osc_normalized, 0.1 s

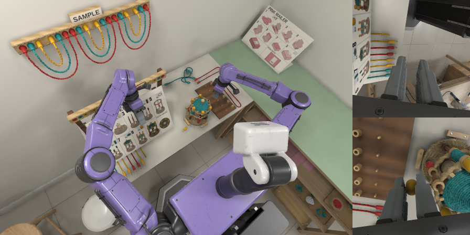R 427 -409 176, 0 0 -100, -36 93 0, 17. L 470 67 312, -50 1 -87, -87 2 50, 19. Base. Camera 122 215 1096, 31 -33 -89, -59 -80 9

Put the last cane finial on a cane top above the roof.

[0.003, 0.023, 0.019, 0.000, 0.000, 0.106, 0.72, 0.000, 0.000, 0.000, 0.000, 0.000, 0.000, 0.60, 0.000, 0.000, 0.000]
